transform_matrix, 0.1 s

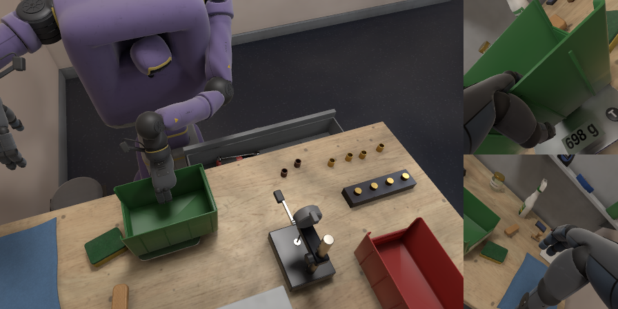R 481 -306 323, 0 -1 -100, 100 0 0, 83, tips 17 -11 104, 26 92 107, 7 92 107. L 532 -49 68, -10 1 -99, -99 -1 10, 19, tips 16 -21 106, 26 -56 106, 7 -56 106. Camera 1024 0 848, -57 18 -80, 31 95 -1
right matrix: 0.000 1.000 -0.004 0.481 1.000 0.000 -0.008 -0.306 -0.008 -0.004 -1.000 0.323; gripper: 0.083; thumb: 0.017 -0.011 0.104; index: 0.026 0.092 0.107; middle: 0.007 0.092 0.107
left matrix: 0.009 -0.995 -0.102 0.532 -1.000 -0.009 0.006 -0.049 -0.006 0.102 -0.995 0.068; gripper: 0.019; thumb: 0.016 -0.021 0.106; index: 0.026 -0.056 0.106; middle: 0.007 -0.056 0.106

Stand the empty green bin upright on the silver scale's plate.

right matrix: 0.000 1.000 -0.004 0.481 1.000 0.000 -0.009 -0.306 -0.009 -0.004 -1.000 0.323
left matrix: 0.009 -0.995 -0.102 0.532 -1.000 -0.009 0.006 -0.049 -0.007 0.102 -0.995 0.091; gripper: 0.070; thumb: 0.017 0.015 0.103; index: 0.026 -0.083 0.107; middle: 0.007 -0.082 0.107
